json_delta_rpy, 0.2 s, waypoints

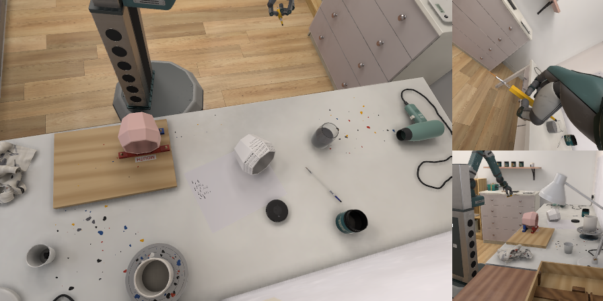R 553 -101 179, 16 -20 -97, 99 0 17, 3, tips 18 31 106, 19 55 108, 6 42 69. Base. Camera 246 -976 891, 11 39 -91, 99 -1 12

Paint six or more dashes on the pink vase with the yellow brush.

{"arm": {"rotation": {"roll": 0.4, "pitch": 0.1, "yaw": -0.2}, "grip": 0.02, "thumb": {"thumb_x": -0.2, "thumb_y": 1.5, "thumb_z": -0.5}, "index": {"index_x": 0.3, "index_y": -2.1, "index_z": -1.1}, "middle": {"middle_x": -0.1, "middle_y": 0.1, "middle_z": 0.3}}, "base": {"forward": 7.5, "left": -0.1, "turn_left": -0.9}}
